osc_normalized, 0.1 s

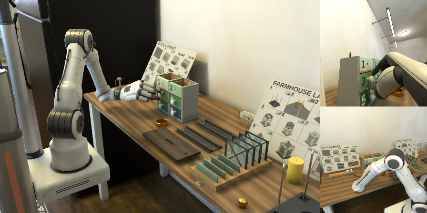R 593 165 99, 83 -40 -40, 0 -71 70, 21, tips 21 37 176, 22 97 178, 9 62 105, -14 57 93, -31 56 84. Base. Camera -218 -1162 694, 48 78 -39, 85 -53 -2

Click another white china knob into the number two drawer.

[-0.054, 0.001, 0.003, -0.007, 0.005, 0.000, 0.70, 0.000, 0.000, 0.000, 0.000, 0.000, 0.000, 0.000, 0.000, 0.000, 0.000, 0.000, 0.000, 0.000, 0.000, 0.000, 0.000, 0.000, 0.000]
